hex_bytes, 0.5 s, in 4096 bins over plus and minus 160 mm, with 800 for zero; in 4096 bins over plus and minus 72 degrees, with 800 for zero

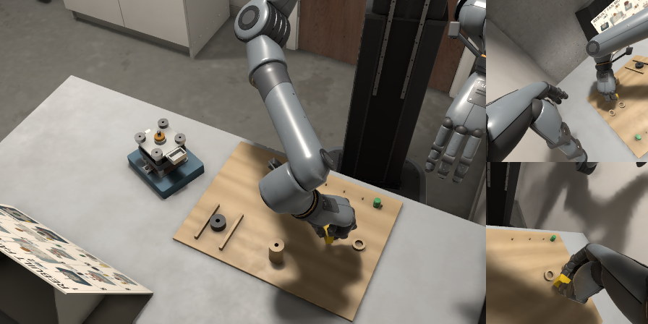R 145 967 613, 0 100 0, 98 0 17, 11, tips 16 33 123, 25 61 124, 6 61 124, -13 42 57. L 333 722 625, 0 100 0, 55 0 83, 96, tips 17 13 122, 29 -106 123, 6 -107 125, -18 -107 121. Base. Camera 1038, -3 77 64, 100 3 0

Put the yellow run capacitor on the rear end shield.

B483F667D7FA8049F5FFF800800800800800800800800800800800800800800800800800800000800800800800800800800800800800800800800800800
